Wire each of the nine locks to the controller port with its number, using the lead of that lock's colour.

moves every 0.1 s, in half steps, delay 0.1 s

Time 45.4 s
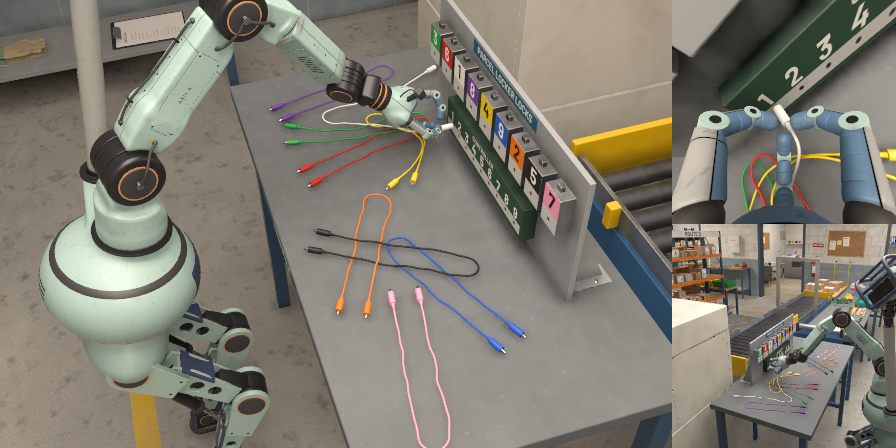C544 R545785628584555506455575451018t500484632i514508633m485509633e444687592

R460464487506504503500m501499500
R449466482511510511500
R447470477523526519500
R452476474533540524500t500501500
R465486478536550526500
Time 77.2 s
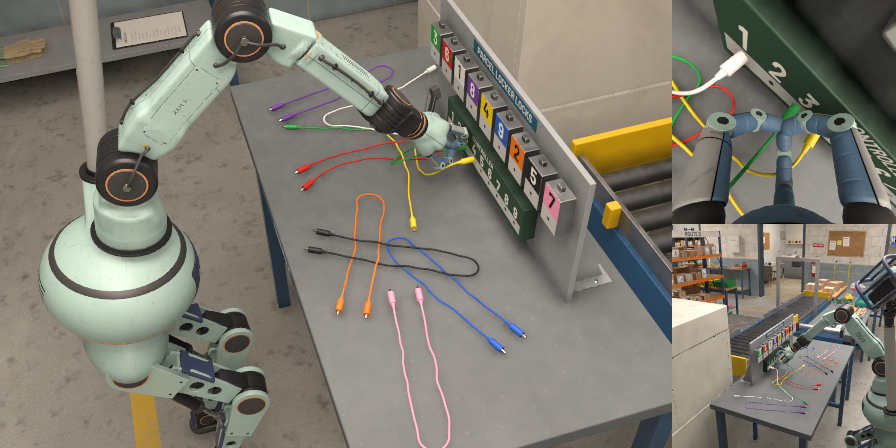C544 R552789609558572538554501416001t500490633i505502630m492505633e451688575

R492488499t500493500m493503499
R488480498500502498500t500496501m494503501
R481470494m498501501
R473462491500498498500
R462464485492492497500t500501500
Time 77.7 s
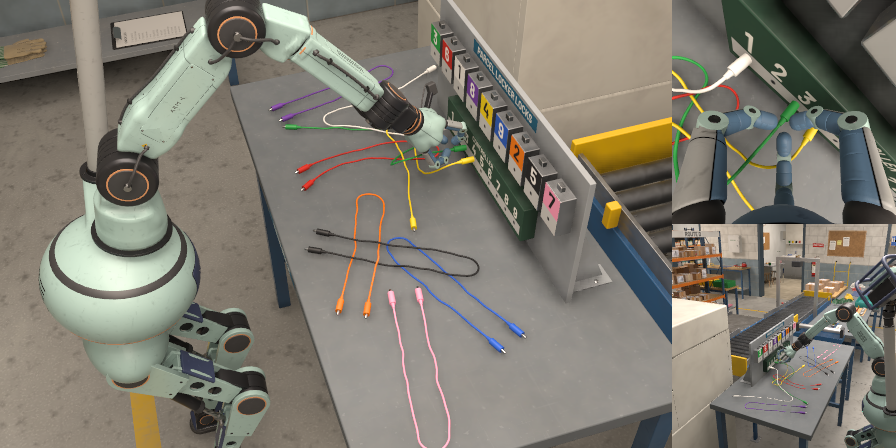C544 R549785609559572537554500416017t500483633i514508633m485509633e447684574

R455468480481482496500
R457474477469468492500
R462482475456456490500
R469488476450450490500
R477492477448450491500
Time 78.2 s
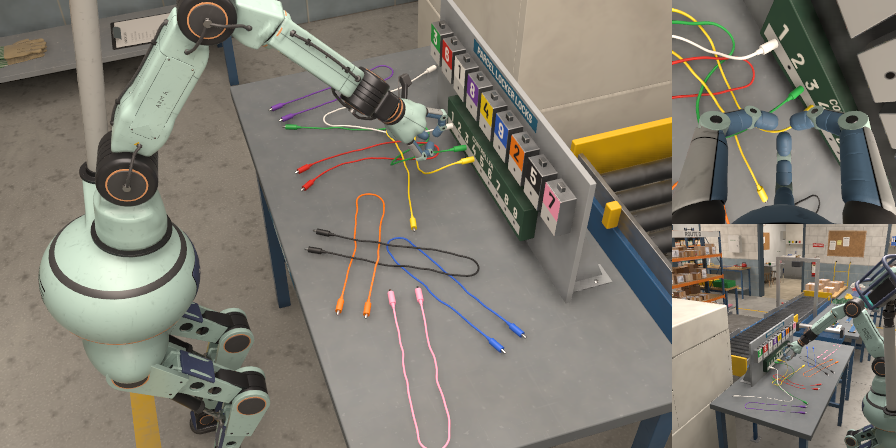C544 R538777603555576533570479432016t500484633i514508633m486508633e436676572

R481498476448450489500
R485500478448450489500
R487502478448450491500
R489504479449450493500
R491506479447450497500
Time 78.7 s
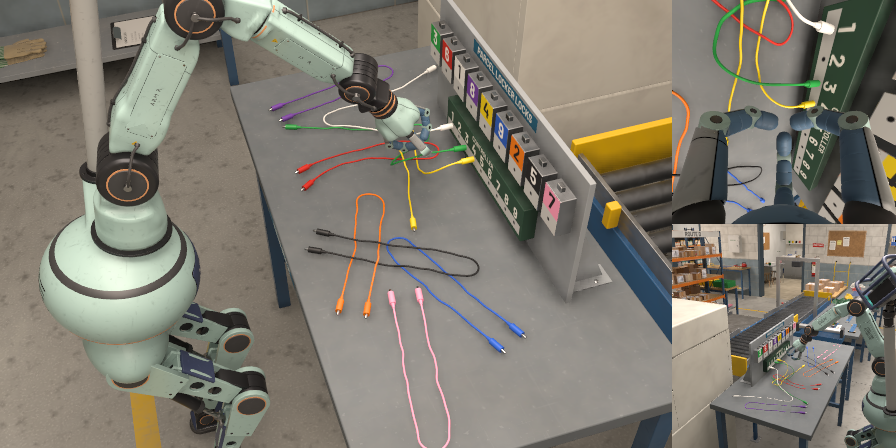C544 R532777596551585517586450495016t500484633i514508633m486508633e431673572

R493508479448450501500
R495508478446450507500
R495508480447452513500
R497510480448452517500
R498514482450454521500
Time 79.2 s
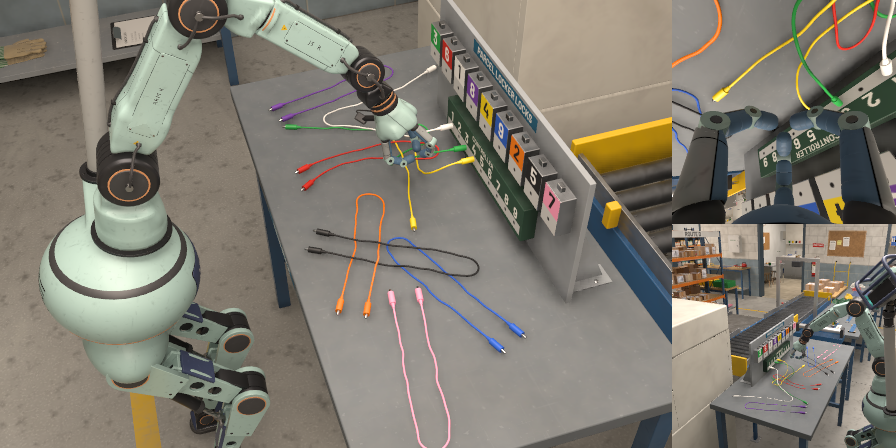C544 R530779590543590498578463551016t500484633i514508633m486508633e433674574

R500514482451454525500
R499516480451456527500
R499518480452454531500
R500520482456456534500
R501526480457458540500
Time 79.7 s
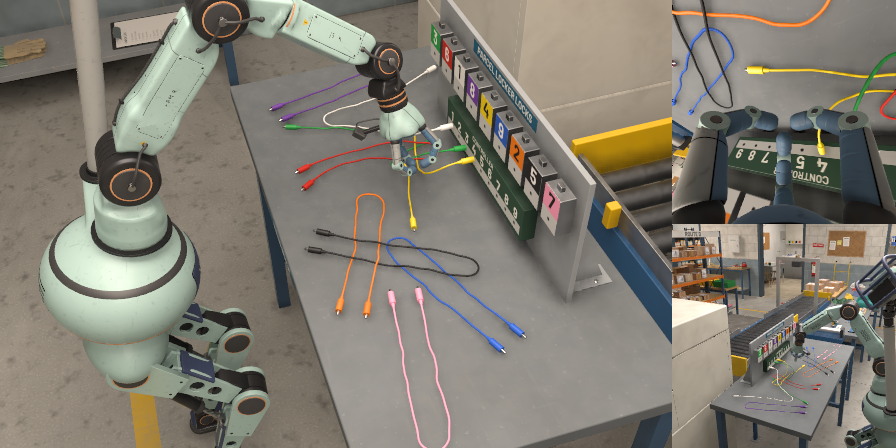C544 R529783583526592469545517588016t500484633i514508633m486508633e444683580

R501530480459462544500
R502532482465466543500
R500534482471470540500
R500538484480480529500
R500538486486490520500
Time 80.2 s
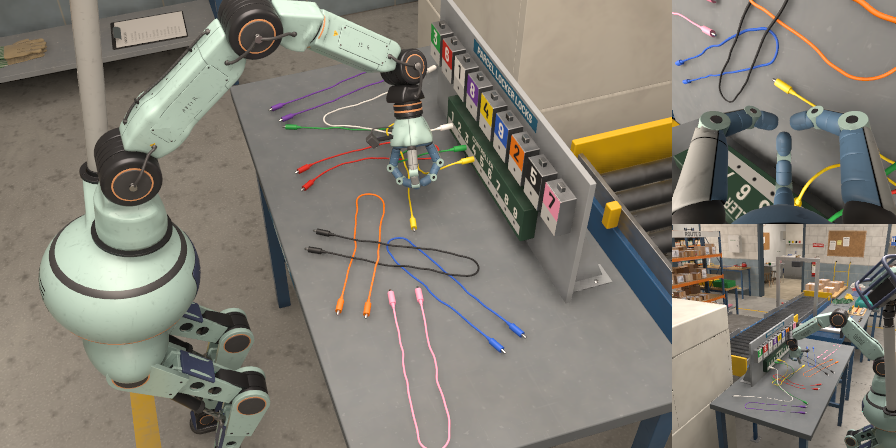C544 R529790578507585448505552585016t500484633i514508633m486508633e454694585

R501524492
hold
R500500500
hold
R498504498
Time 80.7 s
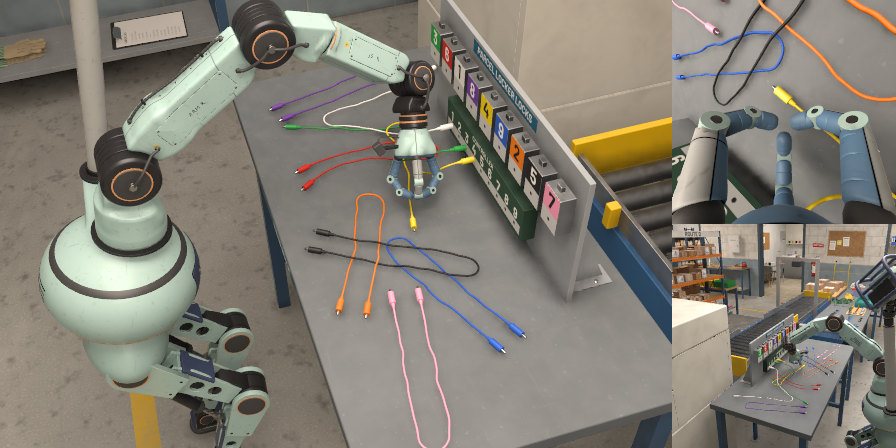C544 R529796576502582443497557582016t500484633i514508633m486508633e458700586

R492518485
R486532472
R486534472
R491532479
R496524488
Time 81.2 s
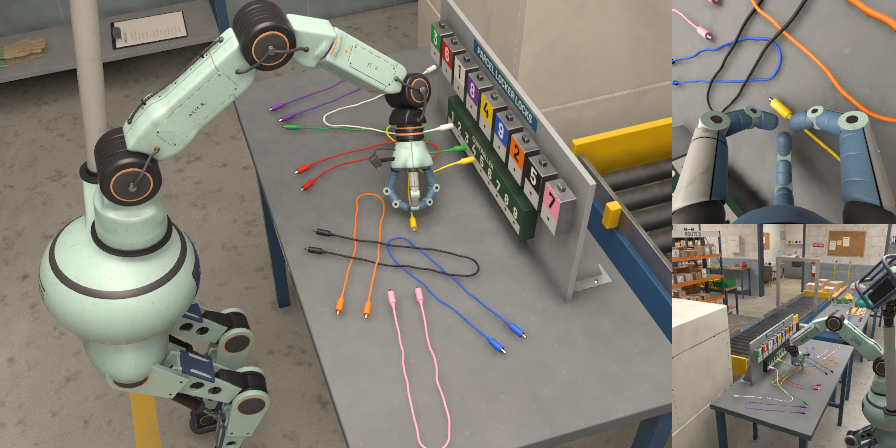C544 R527801571502582443497557582016t500484633i514508633m486508633e459700585

R497518492
R497512496
R500508498
hold
Rt500505500i496498501m505499500
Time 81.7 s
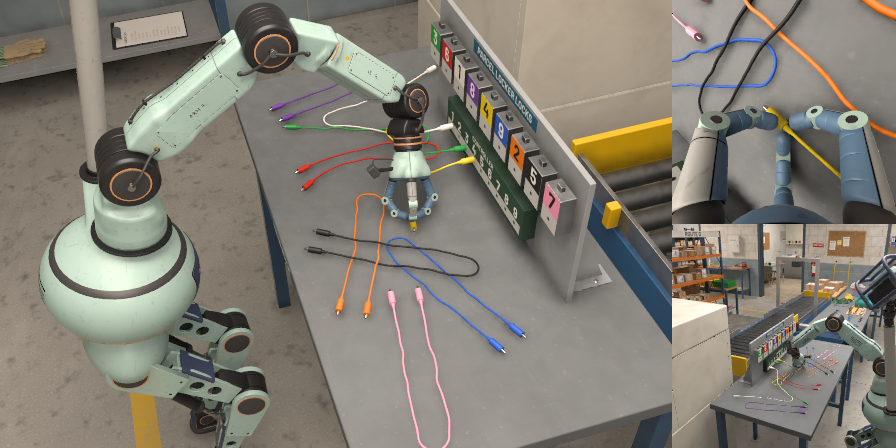C544 R526805569502582443497557582016t500484633i514507632m485507633e460701584

hold
Rt500499500i496498500m505498500
Rt500499500i495498500m501500500
Ri495498500
R500506498t500502499i497499498m503499498
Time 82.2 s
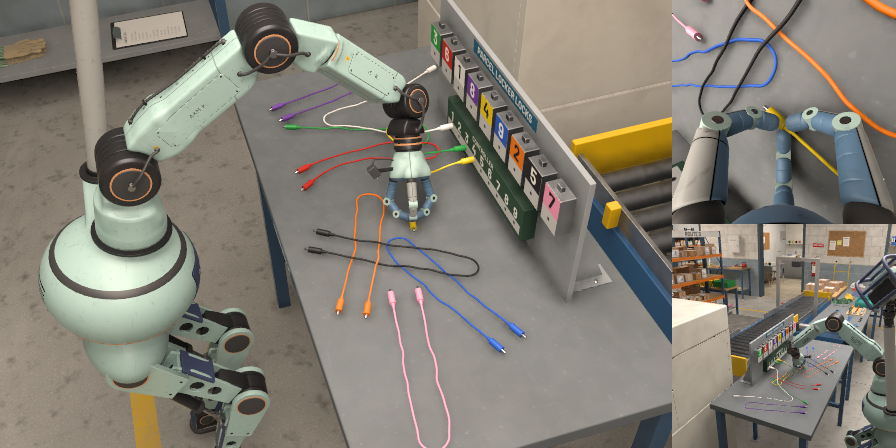C544 R526805569502582443497557582010t500485632i510505633m489506633e460701584

Rt500504498i496498495m506498496
hold
Ri496498497
Rt500501501m505499498
hold
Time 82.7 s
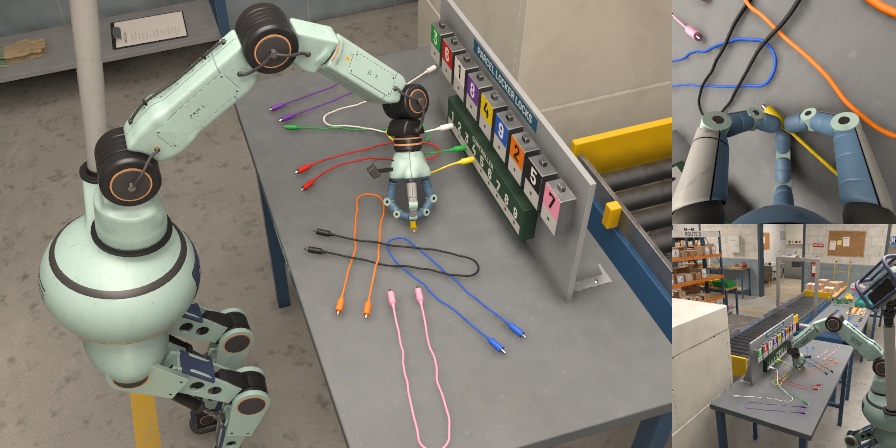C544 R526805569502582443497557582007t500487630i509504632m489505632e460701584

hold
hold
R502470500502490498500
R502434502505478495500
R505412507508458497500t500502499i494498497m506498497
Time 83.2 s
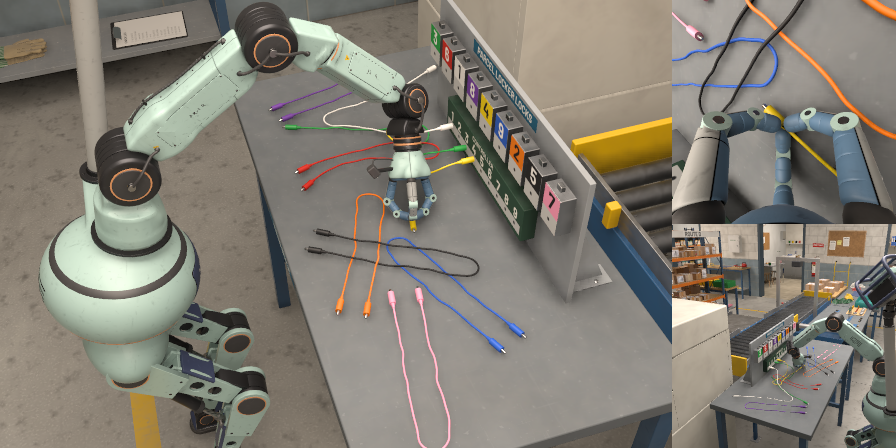C544 R526803569504582443495557582006t500487631i509504632m490505632e458699584

R510410513506440499500t500503498i494497496m506497496
R512422515502430502500t500504498i493497495m507497495
R514432516498428500500i492497495m508497495
R516444518494430499500t500503499i491496494m509496494
R518450518490430497500t500503499i490496493m510496493
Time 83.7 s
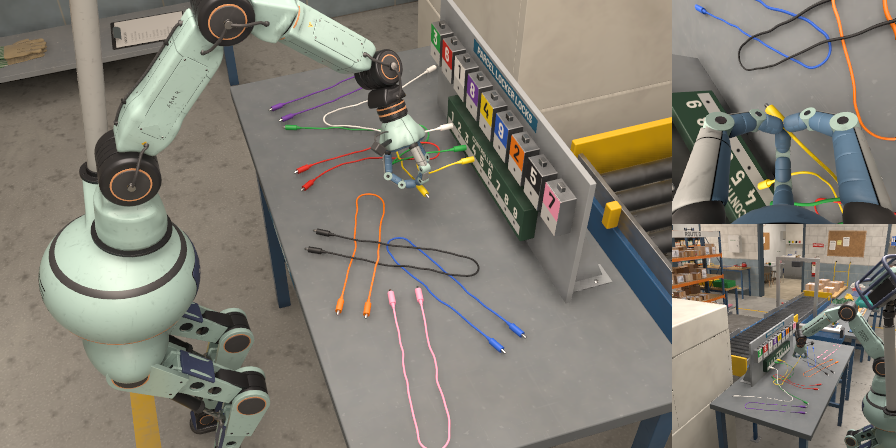C544 R530782573533584457453554569003t500491629i508503632m490504632e441680578

R518456518483430496500i489496493m511496493
R521460519479430495500t500503499i489496492
R523462521475432493500t500504498i488495491m512496492
R527464521473434491500i487495490m513495491
R529468522469438492500t500505497i486494489m514495490
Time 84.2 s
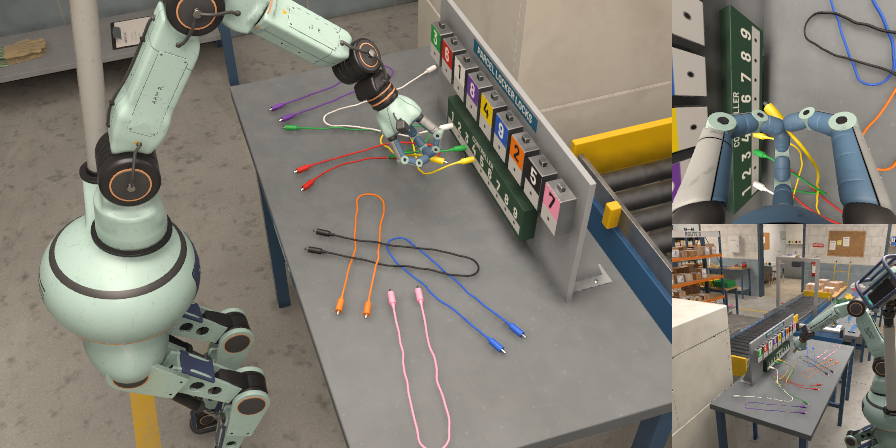C544 R536769578559576473425564516002t500492629i508502633m491503633e430673575

R533470522464440491500i485494489m514494489
R537474523464444489500t500506496i485494488m515494488
R541478523468452490500i484493487
R543486519477468491500t500507496i483493487m516493487
R542492515487484492500i483492486m517493487
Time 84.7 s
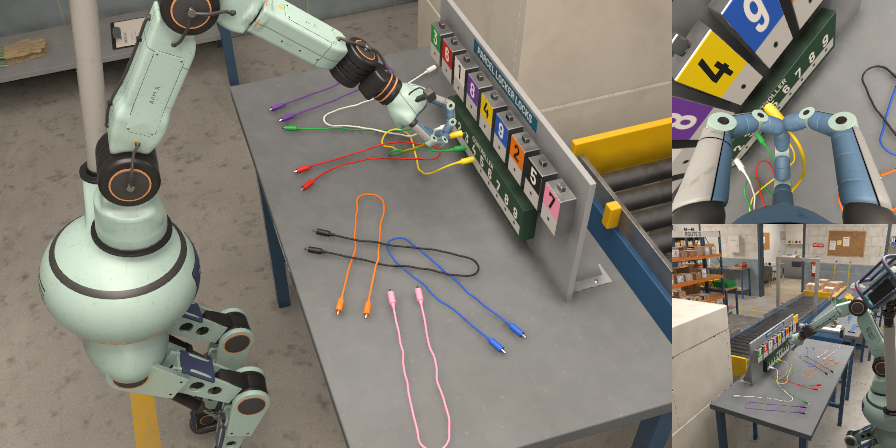C544 R547761585576564488439564453001t500492629i508502633m491502633e431673574

R527496509495492495500t500506497i484493488m516494488
Rt500505498i486494490m513495490
R500498500500500500500
Rm514495490
Rt500505497
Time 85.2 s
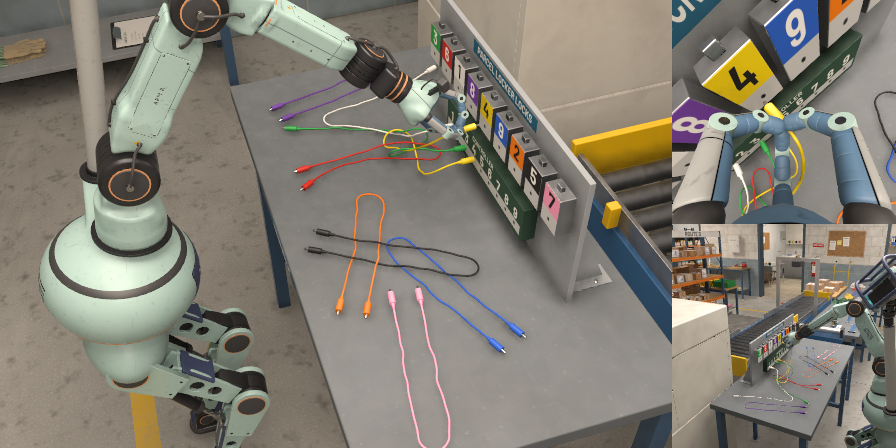C544 R552760587578561490443564448001t500492630i508502634m491502633e433674575

hold
R504502497498502502500
R506504497494502503500
R508502499493504505500
R508500501495504505500
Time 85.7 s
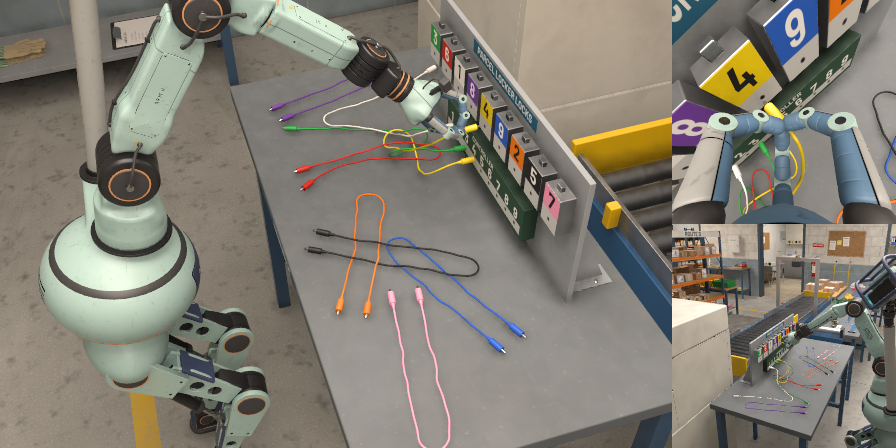C544 R553760586577562488442562447001t500492630i508502634m491502634e434675575

R506500501496502503500
R506502501
R508502503
R513500504
R515498506
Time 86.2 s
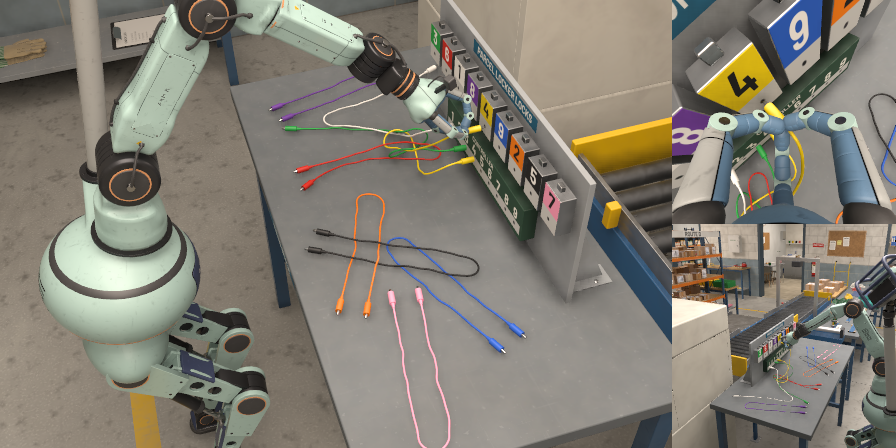C544 R555761587576564484439559446001t500493630i508503634m491503634e436677576

R517498506t500506496i485493488m515494488
R521500505t500507496i483492487m516493487
R525502507t500508495i482491485m518491485
R525504507i481490484
R523502507
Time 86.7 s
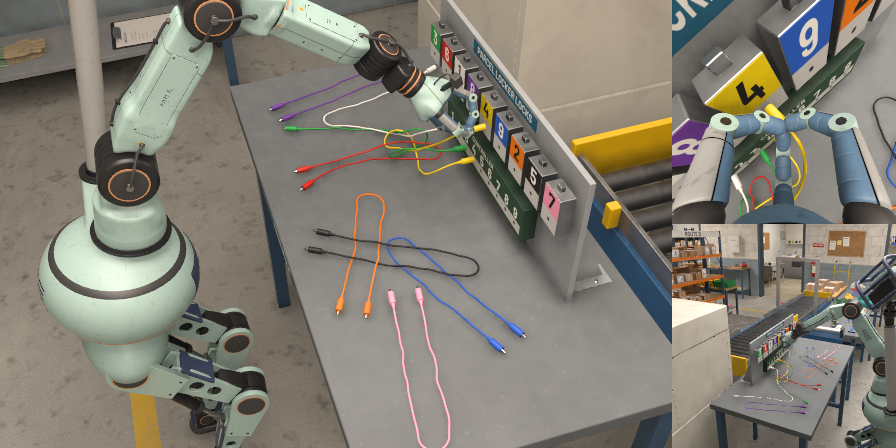C544 R557760587575564484439558446001t500494630i508504633m491504633e438678577

R525504505
R523504505
R523504505m519489485
hold
R521504503
R510504501t500503497i486491489m515491489
R500504498500498502500t500496501i496497496m505497496
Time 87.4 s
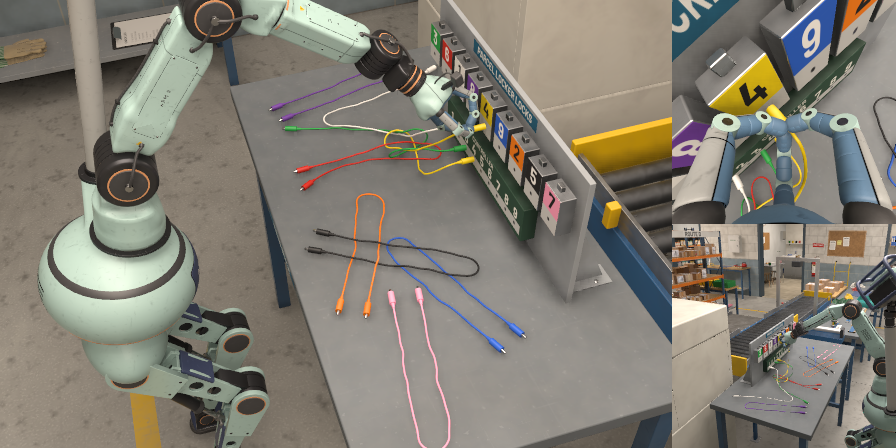C544 R558760588575564484439559446001t500495629i508506633m490506633e439679577

R500502498t500490503i505502499m496503499
R500498498t500490503i506504499m495504499
R496488497500500498500t500491503i507505500m495505500
R491480495i504503501
R481470494502500498500t500499500i501501500m499501500
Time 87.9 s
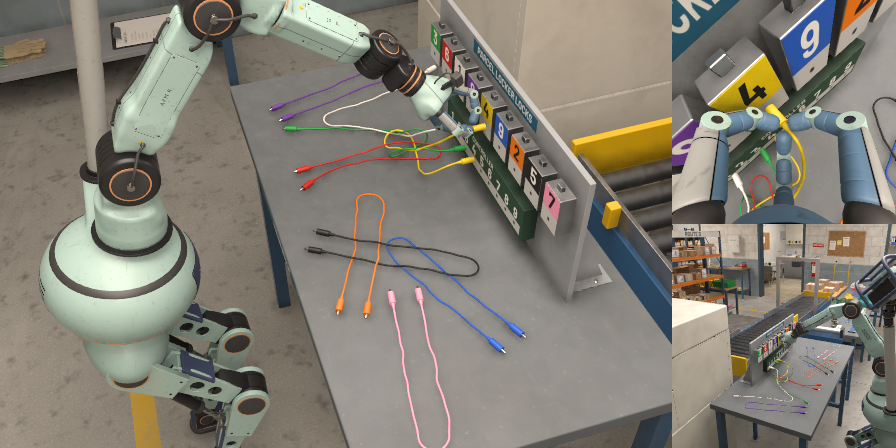C544 R557759587575564485439558446015t500485632i513507632m487508632e437677576

R471464492502502498500
R456466486506506499500
R441476480515512504500
R425490469530524512500
R414504463541536521500
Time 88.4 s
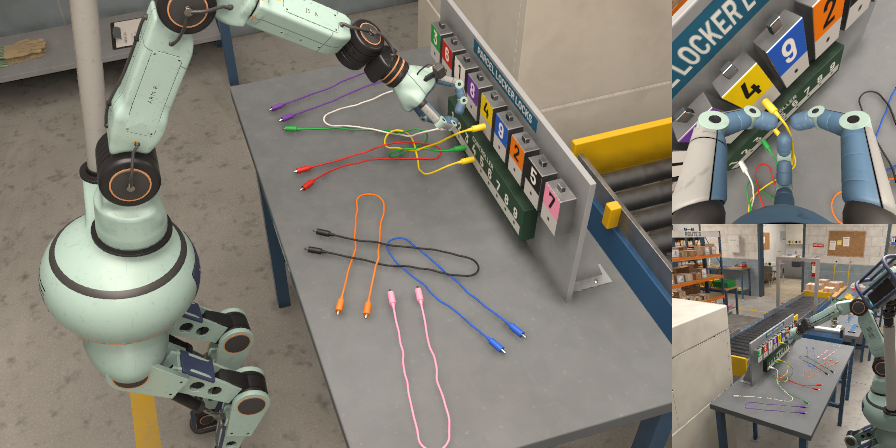C544 R547751584575564485438562452017t500484632i514509632m486509632e426671573

R416516463544544525500
R425528464544548527500
R433534466540550531500
R440538470537552534500
R444540473533552536500
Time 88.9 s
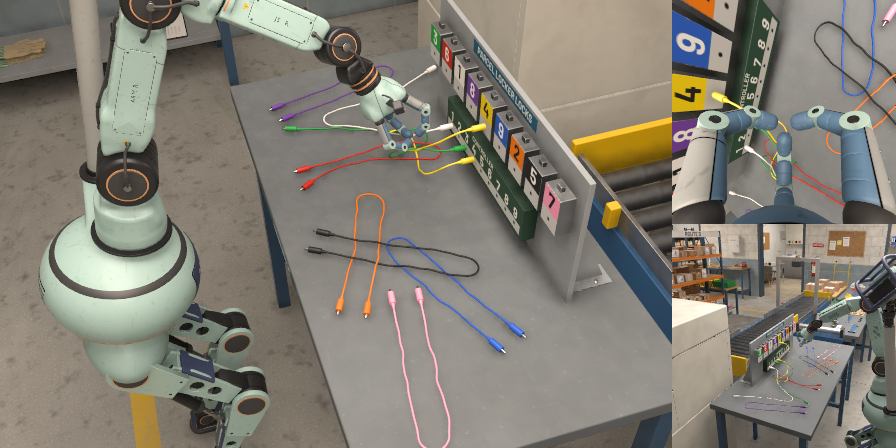C544 R523758574551585489415552511017t500484632i514509632m486509632e415666568

R446542473529552539500
R450544472525552539500
R454544474521554540500
R454546476518554542500
R456546475516552544500
